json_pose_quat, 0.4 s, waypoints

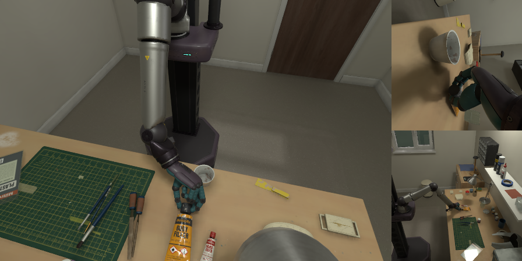R 689 222 33, 64 5 -76, -7 100 1, 25, tips 15 27 124, 24 66 125, 6 66 125, -10 41 58, -21 40 53. Camera 928 297 632, -66 -14 -73, -23 97 1
{"arm": {"position": [0.689, 0.222, 0.033], "rotation": [0.343, -0.033, 0.939, 0.015], "gripper": 0.025, "thumb": [0.015, 0.027, 0.124], "index": [0.024, 0.066, 0.125], "middle": [0.006, 0.066, 0.125], "ring": [-0.010, 0.041, 0.058], "little": [-0.021, 0.040, 0.053]}}

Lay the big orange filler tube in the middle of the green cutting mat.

{"arm": {"position": [0.702, 0.222, 0.080], "gripper": 0.010, "thumb": [0.018, 0.053, 0.114], "index": [0.022, 0.052, 0.121], "middle": [0.005, 0.053, 0.120], "ring": [-0.010, 0.042, 0.056], "little": [-0.021, 0.041, 0.052]}}
